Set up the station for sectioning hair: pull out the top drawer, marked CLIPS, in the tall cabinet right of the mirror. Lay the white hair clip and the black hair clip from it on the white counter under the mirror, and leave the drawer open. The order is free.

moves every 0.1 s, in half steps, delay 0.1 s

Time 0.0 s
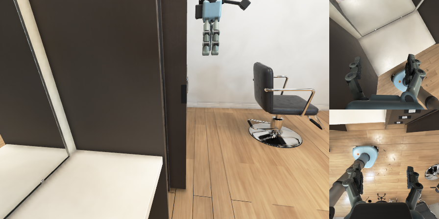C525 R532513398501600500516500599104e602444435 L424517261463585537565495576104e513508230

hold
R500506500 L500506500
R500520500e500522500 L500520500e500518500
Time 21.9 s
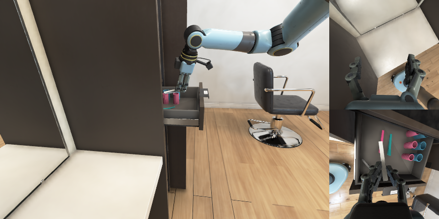C525 R512554434479592532497466594012e603507419 L424527261463585537565495576104e513518229

R522522393498488508500
R509532395494488510500
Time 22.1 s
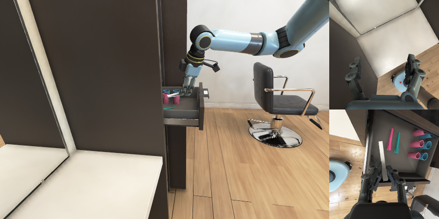C525 R515555423477592532493466594012e607510417 L424527261463585537565495576104e513518230

R482546405492490514500
R457558421491492516500
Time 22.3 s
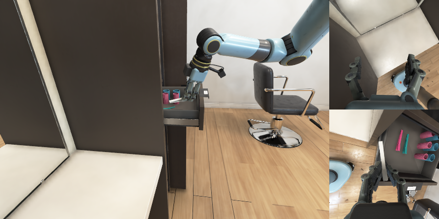C525 R517558412472591530491467594012e609517410 L424527261463585537565495576104e513518230

R435568440492494514500
R423570457494494510500
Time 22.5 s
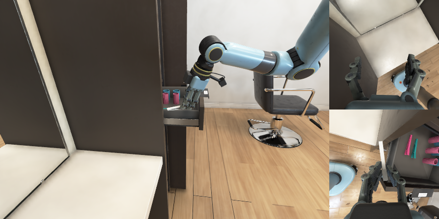C525 R513563404467591526490469595012e609527398 L424527261463585537565495576104e513518230

R415568468
R413568476496500502500
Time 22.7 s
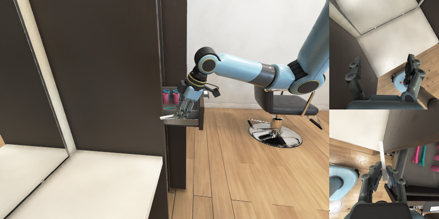C525 R505571400463590523489471595012e604535386 L424527261463585537565495576104e513518230

R412568480496502500500
R415570488497502498500
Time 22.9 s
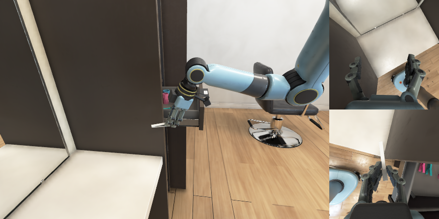C525 R494580397463590522489473596012e591540374 L424527261463585537565495576104e513518230

R418574495498504496500
R421578501498504496500
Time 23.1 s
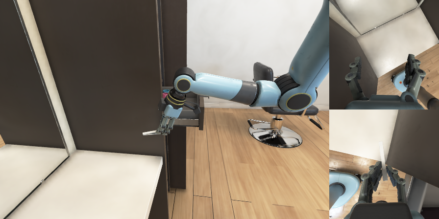C525 R488585396464591521489474596012e586541371 L424527261463585537565495576104e513518230

R430584506496504495500
R441588510495504493500
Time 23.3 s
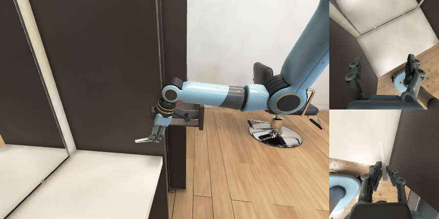C525 R480593396466592521490475596012e577540368 L424527261463585537565495576104e513518230

R456592512495502493500
R471590511494502494500
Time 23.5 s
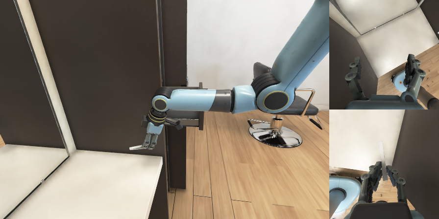C525 R474603397469593519491477597012e567537367 L424527261463585537565495576104e513518230

R488580509496502495500
R497564505497502498500
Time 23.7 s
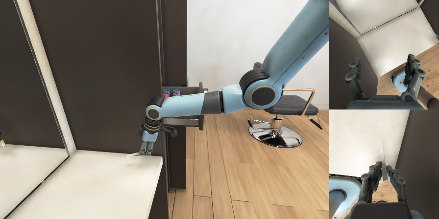C525 R470612397471594517491479597012e559534367 L424527261463585537565495576104e513518230

R502546504498500499500
R502530504
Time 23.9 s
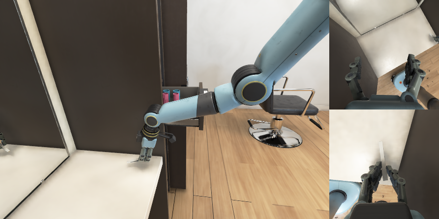C525 R469619398472595516491480598012e554531368 L424527261463585537565495576104e513518230

R501514503
hold
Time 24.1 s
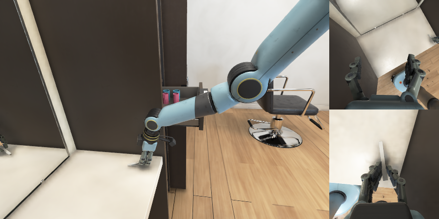C525 R470623398473595516491481598012e551530368 L424527261463585537565495576104e513518230

hold
hold
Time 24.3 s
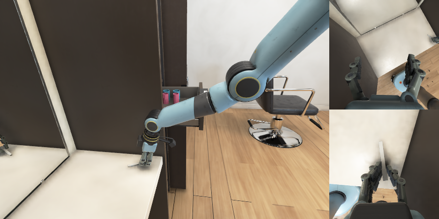C525 R469623398472595516491481598012e551529368 L424527261463585537565495576104e513518230

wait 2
R503500502
hold
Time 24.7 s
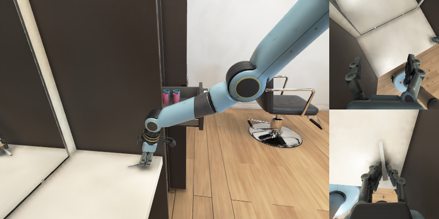C525 R470623398473595516491481598012e551529368 L424527261463585537565495576104e513518230

R502498501
hold
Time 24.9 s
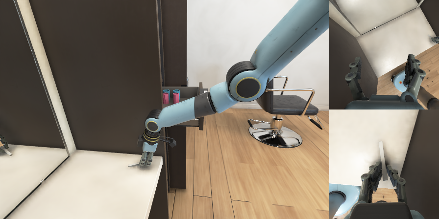C525 R470624398472595516491481598012e551529368 L424527261463585537565495576104e513518230

hold
hold
R500500500500500500514
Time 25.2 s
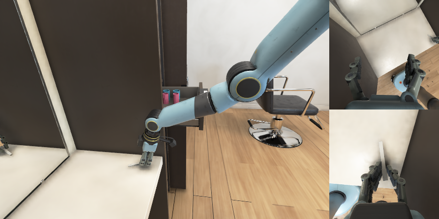C525 R470623398473595516491481598012e551529368 L424527261463585537565495576104e513518230

hold
hold
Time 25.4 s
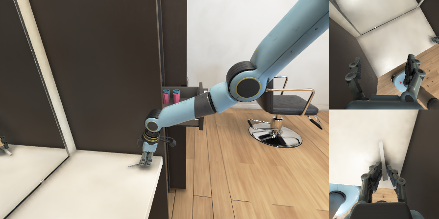C525 R470623398473595516491481598014e551529368 L424527261463585537565495576104e513518230

hold
R502488501
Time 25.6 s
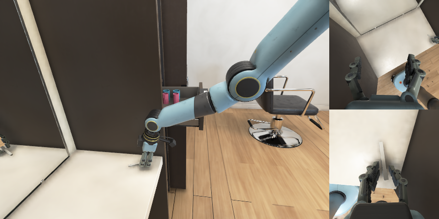C525 R470623398473595516491481598026e551529368 L424527261463585537565495576104e513518230

R502470501
R503444499503498502500
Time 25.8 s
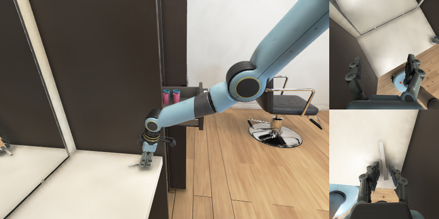C525 R470623398473595516491481598026e551529368 L424527261463585537565495576104e513518230

R504424493506494506500
R514410492508490509500
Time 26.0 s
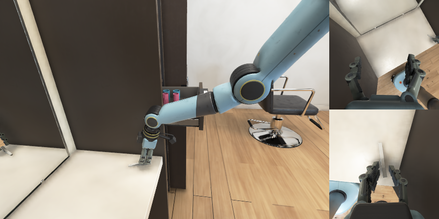C525 R470618398472595517491480598026e556532368 L424527261463585537565495576104e513518230

R529402489509486512500
R548404488509484512500
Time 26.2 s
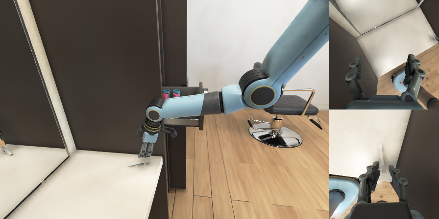C525 R471609397469593518488477597026e563536367 L424527261464585537565495576104e513518229

R564412488507484511500
R576422492505484507500
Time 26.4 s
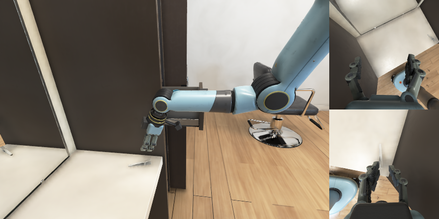C525 R475599396464591519484473595026e573539367 L424527261464585537565495576104e513518229

R583426496505484503500
R583426508504484498497
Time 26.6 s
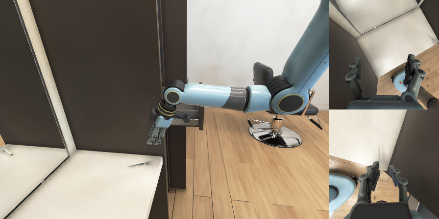C525 R483590395460590519480471593026e583541369 L424527261464585537565495576104e513518229

R579426519503486495500
R569424537500486488495
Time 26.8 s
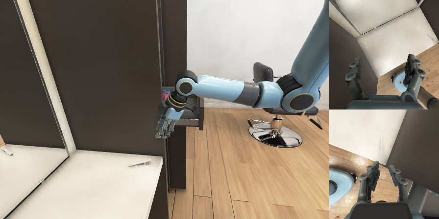C525 R493581395459589518473469591024e596539378 L424527261463585537565495576104e513518229

R560426552496484482500
R549430567493482475500
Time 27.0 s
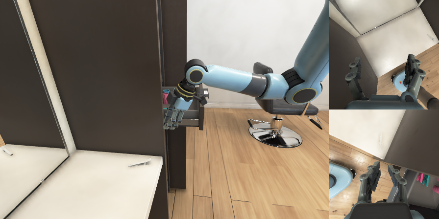C525 R498575398461590517469470590021e598537383 L424527261463585537565495576104e513518229

R542440576489482471500
R534456581484484468500
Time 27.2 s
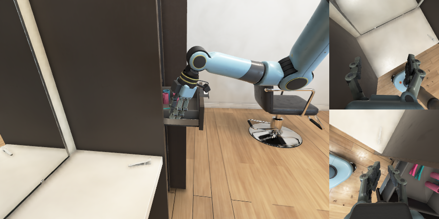C525 R503568404467593513462474589021e600529397 L424527261463585537565495576104e513518229

R531476584482486467500
R528498573480488470500
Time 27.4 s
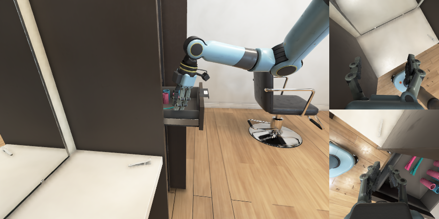C525 R507563412476597507454483587021e599520408 L424527261463585537565495576104e513518229

R525518558482490476500
R521528537485492482500
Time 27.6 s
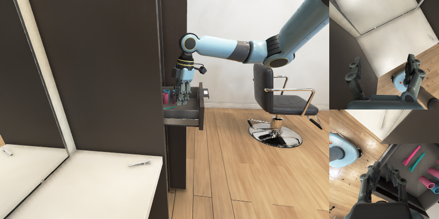C525 R510563419487599499449494586021e596515413 L424527261463585537565495576104e513518229

R516526521490494490500
R508516509494496494500
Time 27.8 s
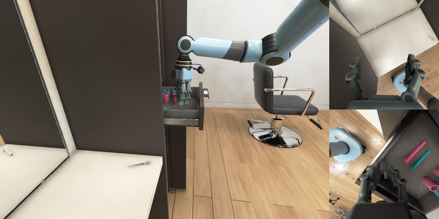C525 R512566424494599492447503585021e593514414 L424527261463585537565495576104e513518229

R504508505
hold
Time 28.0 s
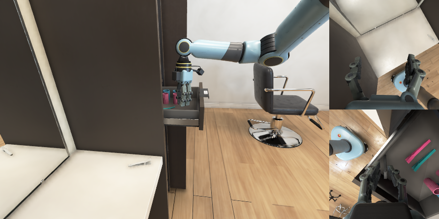C525 R513568425496599489445507584021e593515414 L424527261463585537565495576104e513518230

hold
hold
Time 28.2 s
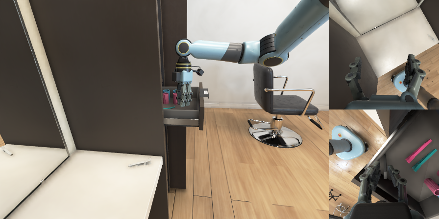C525 R513568425496599489445507583021e592515414 L424527261463585537565495576104e513518230

hold
R509508505498500499500
R519518511498500496500
